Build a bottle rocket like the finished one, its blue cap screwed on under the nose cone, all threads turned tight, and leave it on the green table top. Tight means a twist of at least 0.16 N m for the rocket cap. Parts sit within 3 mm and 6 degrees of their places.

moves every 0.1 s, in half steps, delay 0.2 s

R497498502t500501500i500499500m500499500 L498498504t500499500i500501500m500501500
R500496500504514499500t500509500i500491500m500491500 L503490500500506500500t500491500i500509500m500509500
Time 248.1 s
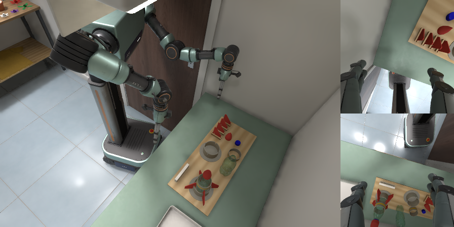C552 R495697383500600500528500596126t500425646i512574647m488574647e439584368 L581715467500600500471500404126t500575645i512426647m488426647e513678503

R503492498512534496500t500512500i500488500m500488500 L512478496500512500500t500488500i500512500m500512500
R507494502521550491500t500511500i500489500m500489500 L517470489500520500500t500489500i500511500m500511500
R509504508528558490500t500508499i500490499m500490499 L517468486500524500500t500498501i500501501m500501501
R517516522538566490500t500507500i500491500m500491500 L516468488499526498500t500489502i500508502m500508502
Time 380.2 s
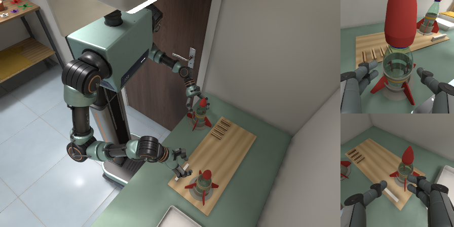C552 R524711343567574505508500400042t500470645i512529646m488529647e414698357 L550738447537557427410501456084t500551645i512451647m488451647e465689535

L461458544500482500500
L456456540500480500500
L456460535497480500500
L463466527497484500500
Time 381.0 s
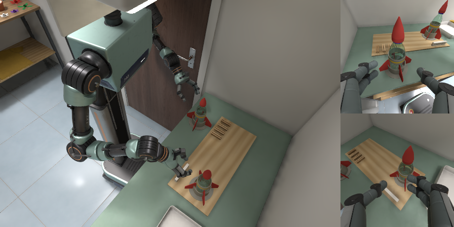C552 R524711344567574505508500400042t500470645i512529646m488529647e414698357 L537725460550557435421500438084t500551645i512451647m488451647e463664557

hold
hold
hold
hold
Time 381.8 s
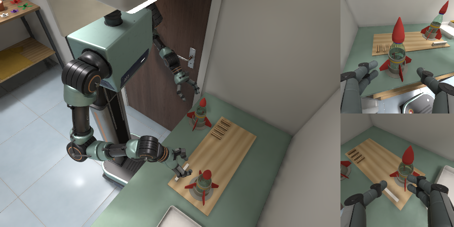C552 R524711344567574505508500400042t500470645i512529646m488529647e414698357 L538725460551557435421500438084t500551645i512451647m488451647e463664557

done
